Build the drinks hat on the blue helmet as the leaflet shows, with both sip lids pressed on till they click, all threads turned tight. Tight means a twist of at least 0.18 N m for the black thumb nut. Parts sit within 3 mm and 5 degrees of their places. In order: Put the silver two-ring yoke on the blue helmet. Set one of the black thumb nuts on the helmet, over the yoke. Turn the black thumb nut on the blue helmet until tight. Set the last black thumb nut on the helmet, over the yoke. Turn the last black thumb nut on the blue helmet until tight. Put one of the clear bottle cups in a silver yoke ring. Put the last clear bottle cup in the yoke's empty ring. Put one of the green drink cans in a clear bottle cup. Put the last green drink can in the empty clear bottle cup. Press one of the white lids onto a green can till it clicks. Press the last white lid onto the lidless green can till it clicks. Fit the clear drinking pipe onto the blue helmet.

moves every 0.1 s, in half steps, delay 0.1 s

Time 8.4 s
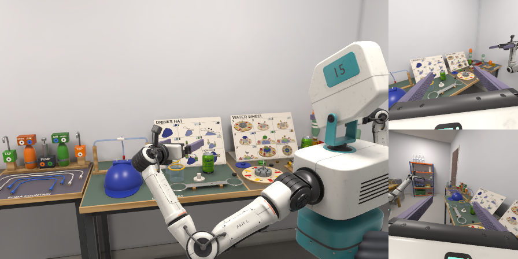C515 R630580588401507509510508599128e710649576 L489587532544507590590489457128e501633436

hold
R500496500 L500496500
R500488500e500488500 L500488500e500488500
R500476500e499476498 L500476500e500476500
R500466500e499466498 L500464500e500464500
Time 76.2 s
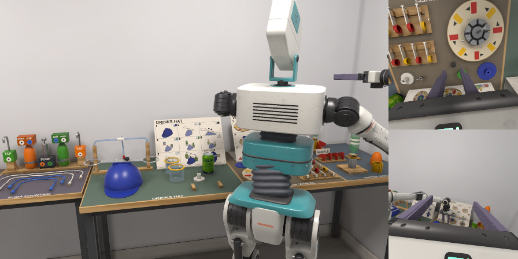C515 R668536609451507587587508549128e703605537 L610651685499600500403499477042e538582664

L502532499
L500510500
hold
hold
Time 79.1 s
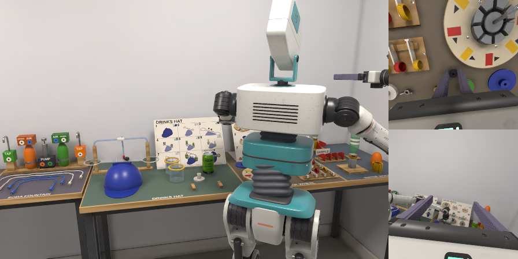C515 R668536609451507587587508549128e703605537 L610673684500600500403500477025e541591660

L481438508500470500500
L467442512500450500500
L458446516499438498500
L456452517497434499500
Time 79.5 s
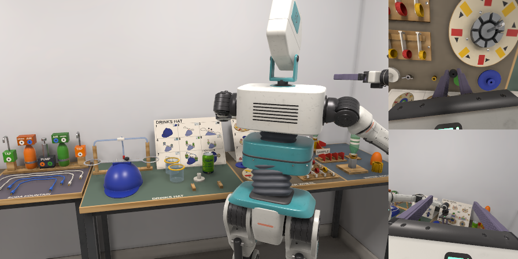C515 R668536609451507587587508549128e703605537 L606661686500600501410500457025e535586662

L456456517498434501500
L458460516501434502500
L458462516500434500500
L457462519500432500500
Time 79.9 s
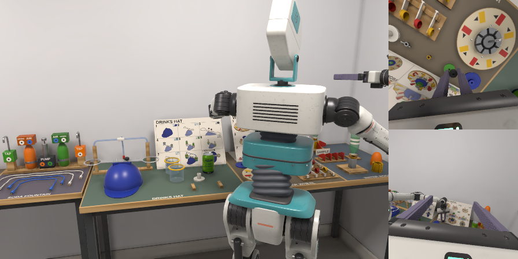C515 R668536609451507587587508549128e703605537 L596651690500600500442500419025e526583663

L457462519498432501500
L456464517498434501500
L456464517500434500500
L456464517500434500500e471496496
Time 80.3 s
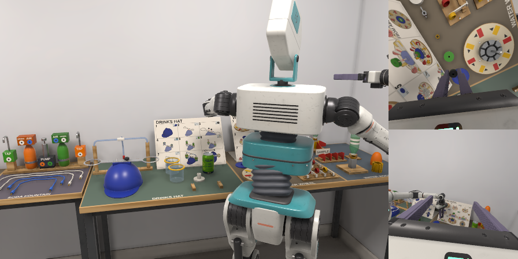C515 R668536609451507587587508549128e703605537 L587642694500600500489500401025e518580663

L457464519500434500500
L456466517499432503500
L458466516500432500500
L459466518500434500500
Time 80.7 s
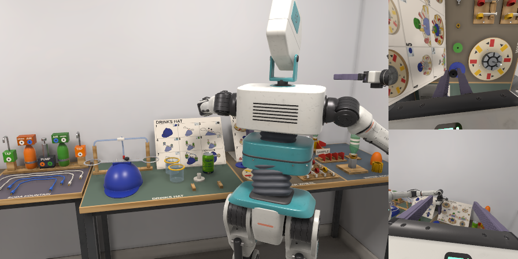C515 R668536609451507587587508549128e703605537 L577634698500600500539500408025e512579662

L456466517500434500500
L456468517500434500500
L456468517498434501500
L457468519498434501500e478478496
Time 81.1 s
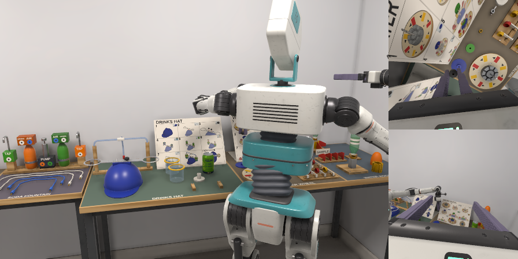C515 R668536609451507587587508549128e703605537 L568627702501600500579500439025e506576661

L457466519501434502500e476468497
L456466517501432502500
L458468516500432500500
L459468518500434500500e478476493
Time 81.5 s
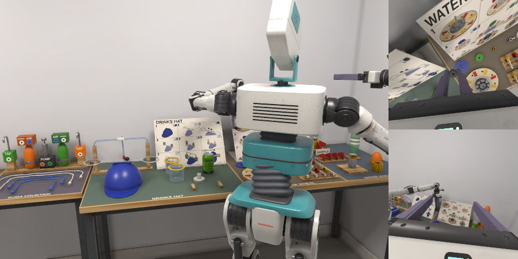C515 R668536609451507587587507549128e703605537 L558620705500600500599500485025e501571660

L456470517500434500500e478474493
L456468517500434500500e485480496
L456468517500434500500e488482496
L457470519498434501500e487474494
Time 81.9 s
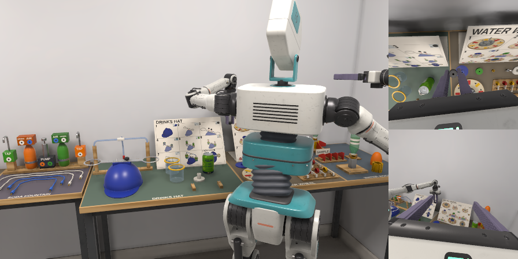C515 R668536609451507587587507549128e703605537 L549613709501600500594499535025e497566659

L457468519501434502500e487474494
L456468517501432502500e489482495
L456470517500432500500e492486496
Re500500500 L459470518500434500500e491476494
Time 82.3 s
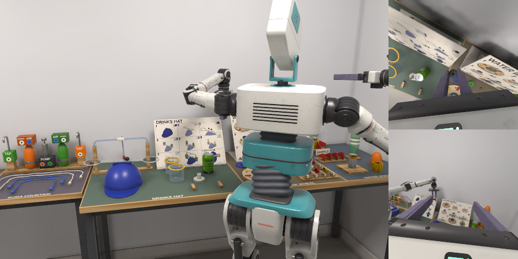C515 R668536609451507587587508549128e703605537 L539606713500600500564500577025e494561658

L457470519500434500500e491472494
L456468517501434502500e494480494
L456470517501434502500
L456472517500434500500e499480498
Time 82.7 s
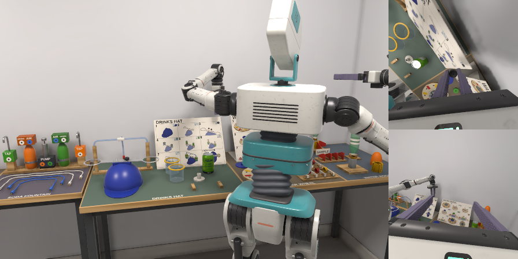C515 R668536609451507587587507549128e703605537 L530599717500600500518500598025e493557657

L459470518500436500500e501476497
L462472516501440502500e504480499
L470478513501452502500
L478484510500464500500
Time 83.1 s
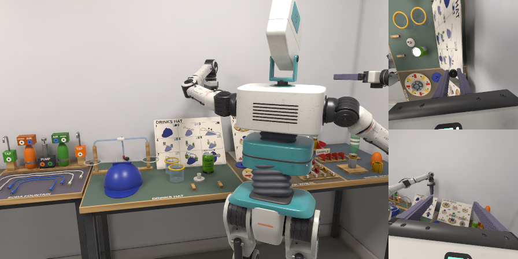C515 R668536609451507587587507549128e704605537 L521593721500600500470500595025e493552656

L487492506500480500500
hold
L500500500
hold
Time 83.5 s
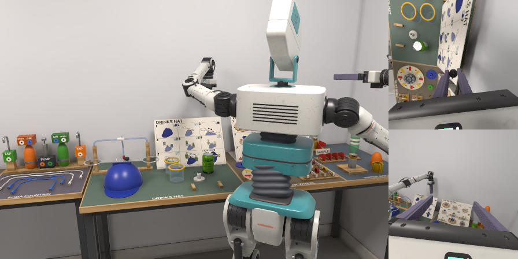C515 R668536609451507587587507549128e704605537 L517590722500600500454500589025e494551657

B499500501
B491500510
B478500525
R495498496 L495498496 B463499541
